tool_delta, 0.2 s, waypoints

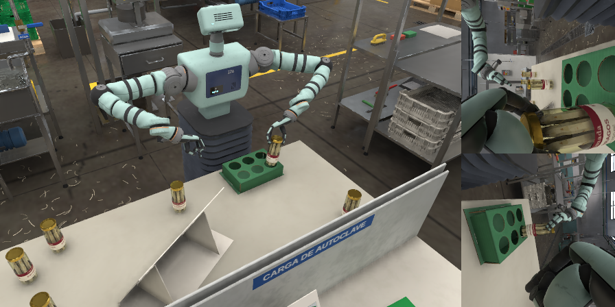R -124 855 1092, 42 82 -39, 78 -10 62, 0, tips 17 37 67, 15 40 105, 5 37 63. L 208 909 1266, -4 76 -65, 97 18 14, 48, tips 13 -12 104, 18 -73 108, 4 -72 106. Base. Camera 1088, 0 61 79, 100 0 0

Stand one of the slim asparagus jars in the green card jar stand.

R500500500t500501500i500499499m500500500 L503499503500500500485t499475494i499508500m500516497
